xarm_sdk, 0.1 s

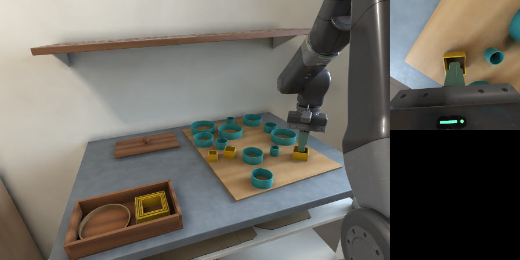R 485 -208 48, 0 0 -100, 64 77 0, 0. Base. Camera -43 304 437, 88 -23 -42, -28 -96 -5
arm.set_servo_cartesian([485.4, -207.8, 47.8, -179.9, -0.1, 140.0])
arm.set_gripper_position(0)
base.move(0.0, 0.0, 0.0)

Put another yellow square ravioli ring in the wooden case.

arm.set_servo_cartesian([486.0, -207.4, 36.0, -179.9, -0.1, 140.0])
arm.set_gripper_position(1)
